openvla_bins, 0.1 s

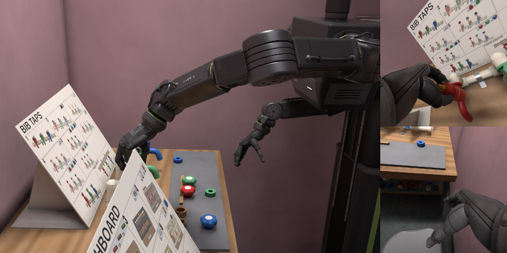R 217 128 1451, 6 97 -23, -89 16 43, 81, tips 13 -10 103, 18 89 104, 3 90 105, -11 90 102, -24 88 86. L -145 100 1010, -2 94 33, 95 -9 31, 24, tips 12 -20 104, 20 -56 105, 5 -56 105, -8 -34 51, -18 -33 46. Camera 570, 3 -94 -33

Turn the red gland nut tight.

128 128 128 128 128 128 255 128 128 128 128 128 128 128 128 128 128 128 128 128 128 128 128 128 128 126 156 138 28 128 126 127 127 129 128 128 128 128 129 128 127 128 127 127
